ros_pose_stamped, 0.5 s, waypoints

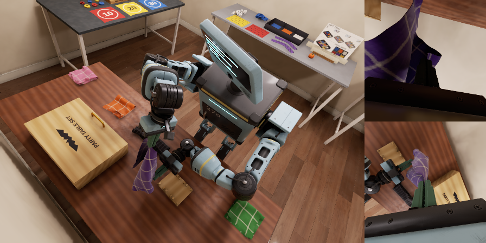R 584 -69 413, 21 -1 -98, 93 -31 21, 2. L 576 -33 166, 99 -7 -14, 7 100 0, 2. Base. Camera 871 170 1005, -57 -29 -76, -63 75 19
right_pose: {position: {x: 0.5844, y: -0.0691, z: 0.4128}, orientation: {x: 0.804, y: 0.585, z: 0.083, w: 0.067}}
right_gripper: {position: 0.0022}
left_pose: {position: {x: 0.5760, y: -0.0331, z: 0.1656}, orientation: {x: 0.028, y: 0.755, z: -0.024, w: 0.654}}
left_gripper: {position: 0.0018}
base: {forward: 0.0000, left: 0.0000, turn_left: 0.000}

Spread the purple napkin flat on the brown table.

right_pose: {position: {x: 0.5796, y: -0.0746, z: 0.4159}, orientation: {x: 0.805, y: 0.584, z: 0.084, w: 0.064}}
right_gripper: {position: 0.0042}
left_pose: {position: {x: 0.5711, y: -0.0281, z: 0.1730}, orientation: {x: 0.045, y: 0.767, z: -0.024, w: 0.640}}
left_gripper: {position: 0.0000}
base: {forward: -0.0002, left: 0.0000, turn_left: 0.000}
